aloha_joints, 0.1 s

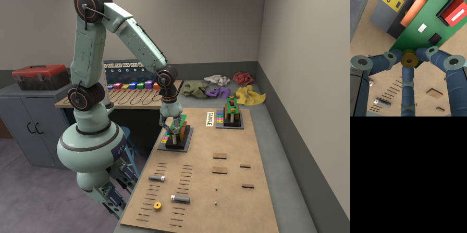R joints 3 12 125 1 36 -9, 372 -18 969, 1 0 -100, 99 10 1, 17, tips 0 -18 146, 18 9 147, -11 5 143. Torso joints 288. Base. Camera 570 -714 1455, -22 84 -50, 97 20 -9
[0.045, 0.209, 2.177, 0.015, 0.627, -0.159, 0.12, 0.000, -0.018, 0.146, 0.018, 0.009, 0.147, -0.011, 0.005, 0.143, 0.288, 0.000, 0.000, 0.000]

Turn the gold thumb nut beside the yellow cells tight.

[0.034, 0.209, 2.177, 0.012, 0.627, -0.007, 0.01, -0.001, -0.004, 0.140, -0.001, -0.002, 0.136, 0.006, 0.002, 0.134, 0.288, 0.000, 0.000, 0.000]
